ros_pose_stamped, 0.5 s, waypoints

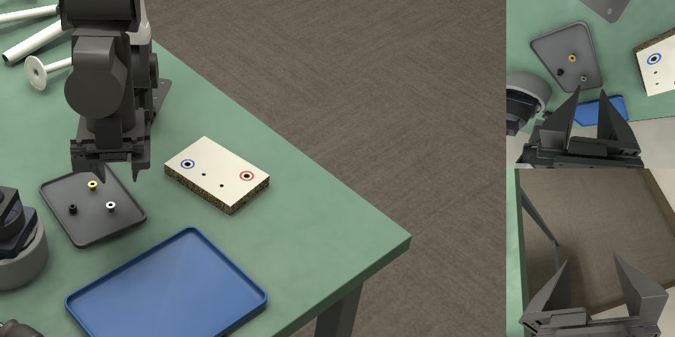R 320 -337 920, 61 38 -69, 70 -67 25, 75. L 106 117 860, 8 -21 -97, 95 30 1, 35. Camera 379 -532 1513, -12 73 -68, 98 20 5
right_pose: {position: {x: 0.3202, y: -0.3369, z: 0.9202}, orientation: {x: -0.825, y: -0.405, z: -0.391, w: 0.040}}
right_gripper: {position: 0.0750}
left_pose: {position: {x: 0.1063, y: 0.1168, z: 0.8597}, orientation: {x: 0.586, y: 0.802, z: -0.063, w: 0.096}}
left_gripper: {position: 0.0350}

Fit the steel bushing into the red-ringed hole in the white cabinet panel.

left_pose: {position: {x: 0.0991, y: 0.1017, z: 0.8227}, orientation: {x: 0.606, y: 0.785, z: -0.075, w: 0.104}}
